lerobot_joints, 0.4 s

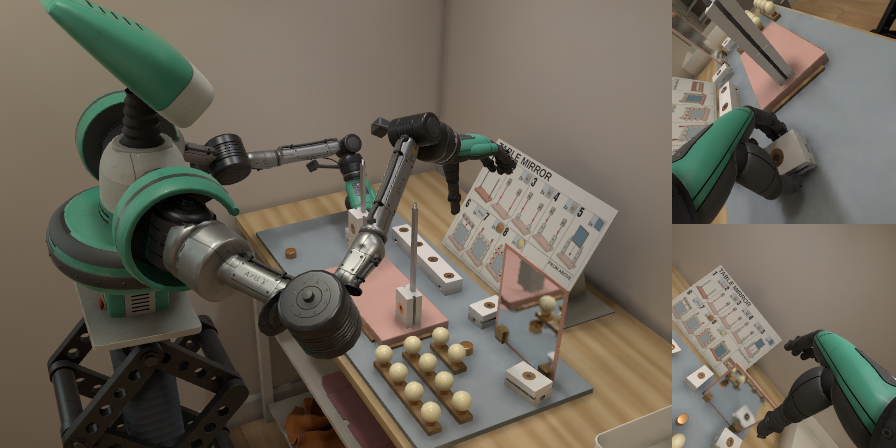R joints 80 70 -47 113 71 -67 19, 546 -268 416, 34 0 -94, 89 33 32, 96, tips 15 -12 123, 21 106 124, 4 106 125, -13 107 122, -28 104 102. L joints 59 24 -28 38 73 -91 -100, 575 263 39, 1 0 -100, 8 100 0, 48, tips 15 -15 124, 24 -78 125, 6 -78 126, -10 -40 66, -21 -39 60. Torso joints 266. Base. Camera -158 -1273 1026, 35 80 -49, 91 -41 -2
{"right_j1.pos": 79.6, "right_j2.pos": 70.4, "right_j3.pos": -46.7, "right_j4.pos": 112.9, "right_j5.pos": 71.4, "right_j6.pos": -67.2, "right_j7.pos": 18.9, "right_grip.pos": 100, "right_thumb_x.pos": 15.0, "right_thumb_y.pos": -12.1, "right_thumb_z.pos": 123.0, "right_index_x.pos": 21.1, "right_index_y.pos": 105.7, "right_index_z.pos": 124.2, "right_middle_x.pos": 4.0, "right_middle_y.pos": 106.4, "right_middle_z.pos": 125.3, "right_ring_x.pos": -12.5, "right_ring_y.pos": 106.7, "right_ring_z.pos": 121.6, "right_little_x.pos": -28.1, "right_little_y.pos": 104.4, "right_little_z.pos": 102.2, "left_j1.pos": 58.6, "left_j2.pos": 24.2, "left_j3.pos": -27.7, "left_j4.pos": 38.2, "left_j5.pos": 72.8, "left_j6.pos": -91.1, "left_j7.pos": -99.6, "left_grip.pos": 50, "left_thumb_x.pos": 14.8, "left_thumb_y.pos": -14.6, "left_thumb_z.pos": 124.5, "left_index_x.pos": 23.8, "left_index_y.pos": -77.5, "left_index_z.pos": 125.4, "left_middle_x.pos": 6.0, "left_middle_y.pos": -77.8, "left_middle_z.pos": 125.5, "left_ring_x.pos": -9.7, "left_ring_y.pos": -40.1, "left_ring_z.pos": 65.9, "left_little_x.pos": -21.0, "left_little_y.pos": -39.0, "left_little_z.pos": 59.8, "t1.pos": 265.9, "forward.pos": 0.0, "left.pos": 0.0, "turn_left.pos": 0.0}

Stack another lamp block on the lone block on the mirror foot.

{"right_j1.pos": 79.6, "right_j2.pos": 70.4, "right_j3.pos": -46.7, "right_j4.pos": 112.9, "right_j5.pos": 71.4, "right_j6.pos": -67.2, "right_j7.pos": 18.9, "right_grip.pos": 100, "right_thumb_x.pos": 14.9, "right_thumb_y.pos": -12.0, "right_thumb_z.pos": 123.1, "right_index_x.pos": 21.1, "right_index_y.pos": 105.6, "right_index_z.pos": 124.2, "right_middle_x.pos": 3.9, "right_middle_y.pos": 106.3, "right_middle_z.pos": 125.3, "right_ring_x.pos": -12.6, "right_ring_y.pos": 106.7, "right_ring_z.pos": 121.6, "right_little_x.pos": -28.2, "right_little_y.pos": 104.3, "right_little_z.pos": 102.2, "left_j1.pos": 58.6, "left_j2.pos": 24.3, "left_j3.pos": -27.7, "left_j4.pos": 38.2, "left_j5.pos": 72.8, "left_j6.pos": -91.1, "left_j7.pos": -99.6, "left_grip.pos": 31, "left_thumb_x.pos": 15.3, "left_thumb_y.pos": -24.1, "left_thumb_z.pos": 123.5, "left_index_x.pos": 23.3, "left_index_y.pos": -71.8, "left_index_z.pos": 124.5, "left_middle_x.pos": 6.0, "left_middle_y.pos": -72.2, "left_middle_z.pos": 124.3, "left_ring_x.pos": -9.7, "left_ring_y.pos": -40.2, "left_ring_z.pos": 65.4, "left_little_x.pos": -21.2, "left_little_y.pos": -39.4, "left_little_z.pos": 59.4, "t1.pos": 265.9, "forward.pos": 0.0, "left.pos": 0.2, "turn_left.pos": 0.0}
